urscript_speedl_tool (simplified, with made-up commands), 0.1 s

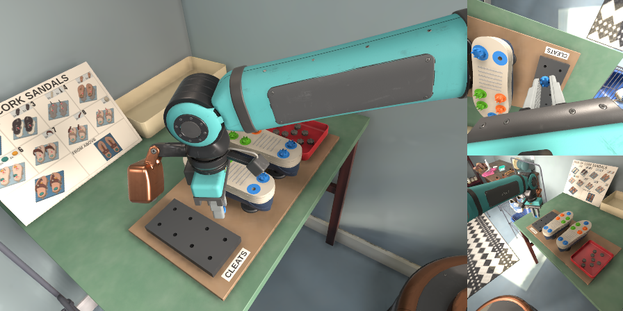R -74 463 362, 0 100 0, -11 0 -99, 19. Camera 610, -7 67 74, 99 10 0

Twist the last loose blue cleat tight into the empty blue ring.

speedl(in_tool([0.128, -0.159, 0.003, -0.01, -0.01, -0.41]), a=5)
rq_move(255)
